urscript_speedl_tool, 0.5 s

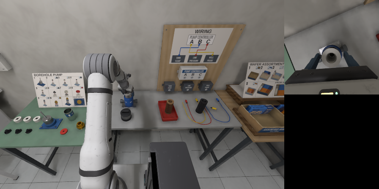R -118 623 718, 10 94 32, 96 0 -29, 79. Base. Head -91 41. Camera 749, 0 66 75, 100 0 0

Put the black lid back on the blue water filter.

speedl(in_tool([0.018, 0.002, -0.084, 0.00, -0.08, 0.00]), a=5)
rq_move(41)
set_base([0.000, 0.000, 0.000])
set_head([0.00, 0.00])
